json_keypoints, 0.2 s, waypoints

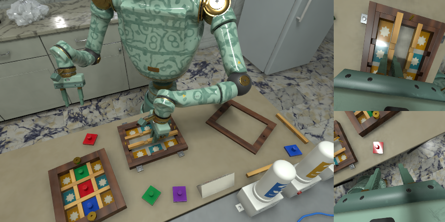R 440 -259 133, 39 16 -91, 42 -91 2, 50. L 463 104 47, 16 -20 -97, -79 -62 0, 13. Base. Camera 919 288 761, -65 -18 -74, -28 96 1
{"right": {"points": [394.0, -278.2, 241.6, 425.6, -227.2, 132.0, 455.2, -290.6, 133.3]}, "left": {"points": [443.8, 127.8, 162.7, 450.6, 93.5, 46.8, 476.3, 113.7, 46.9]}, "base": [0.0, 0.0, 0.000]}

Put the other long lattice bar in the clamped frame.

{"right": {"points": [395.7, -278.5, 242.2, 426.7, -226.7, 132.8, 456.1, -290.2, 133.4]}, "left": {"points": [443.6, 127.8, 158.7, 455.6, 97.4, 42.8, 471.3, 109.8, 42.9]}, "base": [0.2, -0.1, -0.001]}
